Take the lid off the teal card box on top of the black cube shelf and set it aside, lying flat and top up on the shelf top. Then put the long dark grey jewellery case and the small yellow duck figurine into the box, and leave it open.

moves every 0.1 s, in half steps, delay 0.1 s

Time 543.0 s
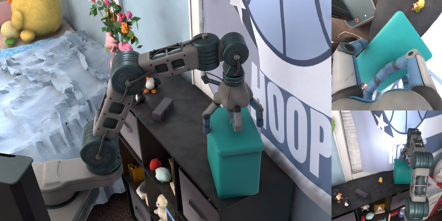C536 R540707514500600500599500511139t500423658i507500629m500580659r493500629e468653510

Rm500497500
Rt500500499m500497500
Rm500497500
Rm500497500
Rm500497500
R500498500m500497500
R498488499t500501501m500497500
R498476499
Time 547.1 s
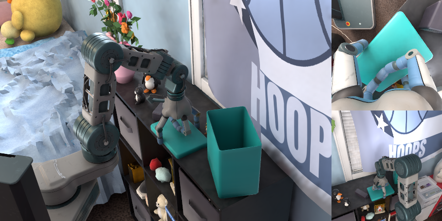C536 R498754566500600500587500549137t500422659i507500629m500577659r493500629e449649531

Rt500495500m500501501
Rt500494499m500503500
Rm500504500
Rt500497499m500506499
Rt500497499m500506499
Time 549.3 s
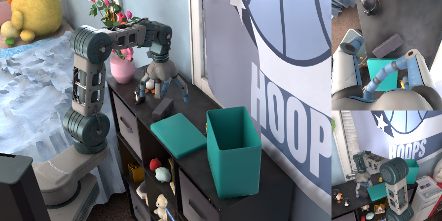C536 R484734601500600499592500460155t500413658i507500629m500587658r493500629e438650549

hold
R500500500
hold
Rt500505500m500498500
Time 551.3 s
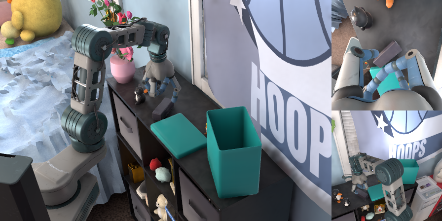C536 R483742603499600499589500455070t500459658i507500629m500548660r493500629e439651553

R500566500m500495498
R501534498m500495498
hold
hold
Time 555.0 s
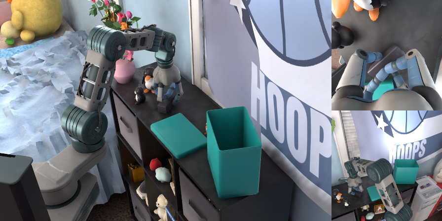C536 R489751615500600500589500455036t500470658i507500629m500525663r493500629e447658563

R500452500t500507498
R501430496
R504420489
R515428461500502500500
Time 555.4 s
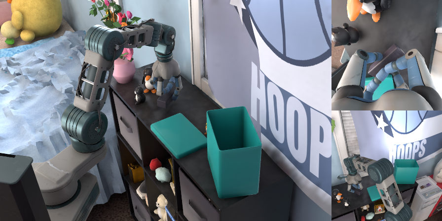C536 R489740614500600500589500455036t500472658i507500629m500526664r493500629e444655559

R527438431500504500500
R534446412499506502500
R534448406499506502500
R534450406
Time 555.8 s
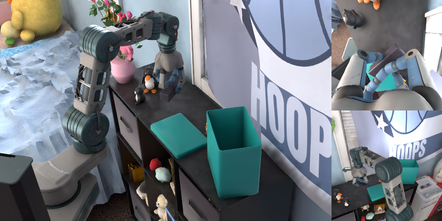C536 R494728602500600501588500453036t500472658i507500629m500526664r493500629e443652551

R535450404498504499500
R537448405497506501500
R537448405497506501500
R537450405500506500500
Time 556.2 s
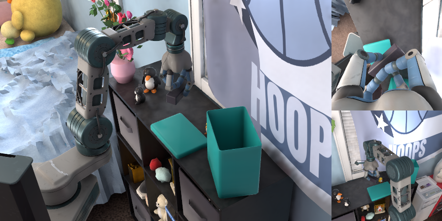C536 R502716579500600500586500449036t500472658i507500629m500526664r493500629e442648537

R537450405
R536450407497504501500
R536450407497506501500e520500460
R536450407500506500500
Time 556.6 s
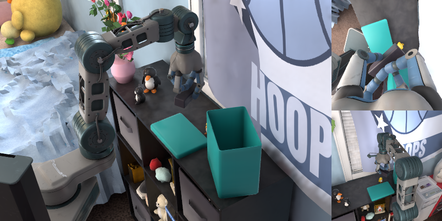C536 R509706561500600500585500447036t500472658i507500629m500526664r493500629e444648530

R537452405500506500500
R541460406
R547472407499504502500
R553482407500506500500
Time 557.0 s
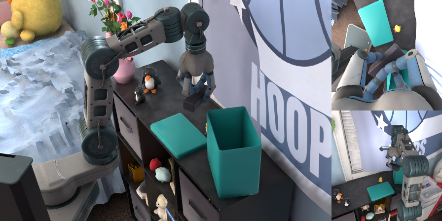C536 R517696541500600500583500444036t500472658i507500629m500526664r493500629e449648522

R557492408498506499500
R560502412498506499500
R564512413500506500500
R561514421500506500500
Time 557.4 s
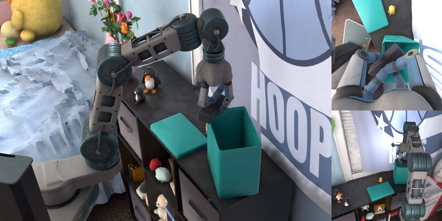C536 R528694521500600500580500440036t500472658i507500629m500526664r493500629e460650515

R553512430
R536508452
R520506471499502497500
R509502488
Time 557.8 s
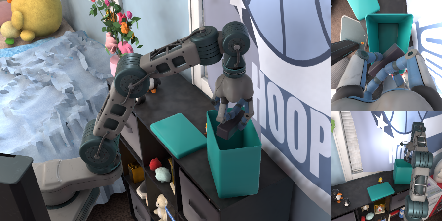C536 R540697506499600500579501438036t500472658i507500629m500526664r493500629e472656508

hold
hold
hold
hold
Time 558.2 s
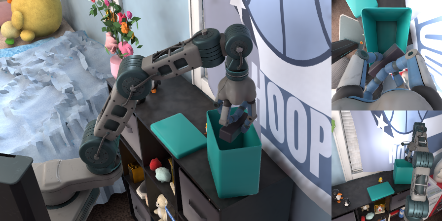C536 R541697505500600500578500438036t500472658i507500629m500526664r493500629e472656507

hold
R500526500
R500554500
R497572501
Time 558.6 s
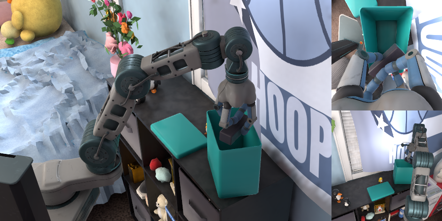C536 R541701505500600500578500438036t500472658i507500629m500526664r493500629e472655508

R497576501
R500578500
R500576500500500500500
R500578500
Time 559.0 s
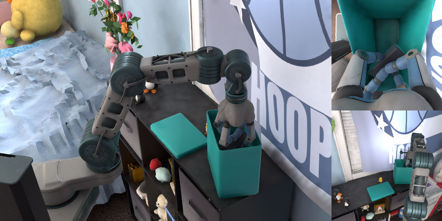C536 R541720505500600500578500438036t500472658i507500629m500526664r493500629e469654509

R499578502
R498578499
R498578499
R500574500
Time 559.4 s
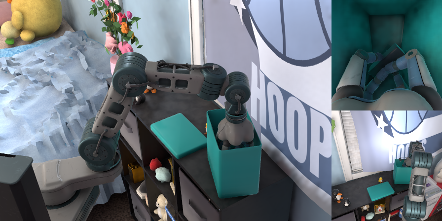C536 R541737505500600500578500438036t500472658i507500629m500526664r493500629e471655510

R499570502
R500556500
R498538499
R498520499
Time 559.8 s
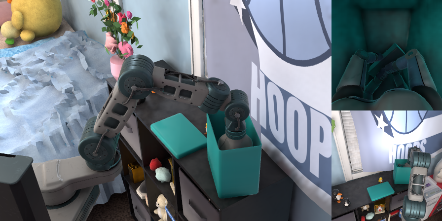C536 R541750505500600500578500438036t500472658i507500629m500526664r493500629e474657510

hold
Rt500499500
hold
Rt500495500i494500501m500503500r506500501
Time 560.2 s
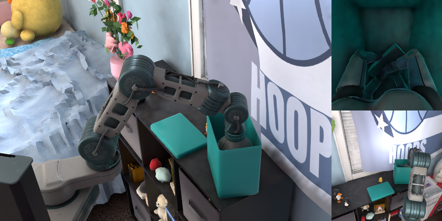C536 R541750505500600500578500438036t500470658i507500629m500525664r493500629e474657510

Rt500493499i503500505m500507501r497500505
Rt500493498i505500506m500507500r495500506
Rt500498499i506500506m500507499r494500506
Rt500503500i505500506m500507499r495500506
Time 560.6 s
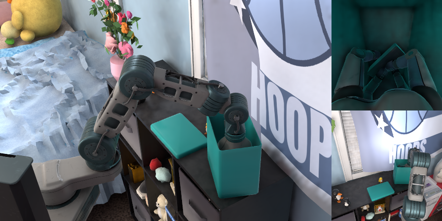C536 R540750505500600500578500438050t500463656i510500635m500532664r490500635e474657510

Rt500506501i506500506m500506499r494500506
Rt500504501i508500507m500501498r492500507
Ri510500507m500498498r490500507
Ri511500507m500496498r489500507
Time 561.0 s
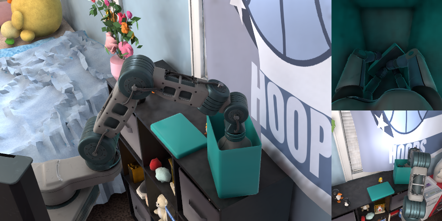C536 R540749505500600500578500438048t500468658i512500638m500535662r488500638e474657510

Rt500499500i512500507m500496498r488500507
hold
hold
hold
R500480500i497500501r503500501e495494492
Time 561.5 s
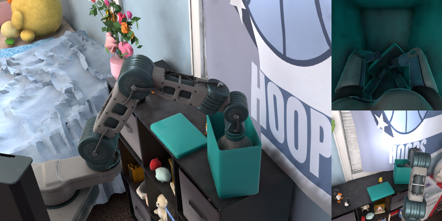C536 R541749505501600500578500438045t500467658i517500639m500531660r483500639e474657510

R499448502
R500414500i496500501m500500499r504500501
R499394504i499500502m500501499r500500502
R500388504i502500503m500502499r498500503
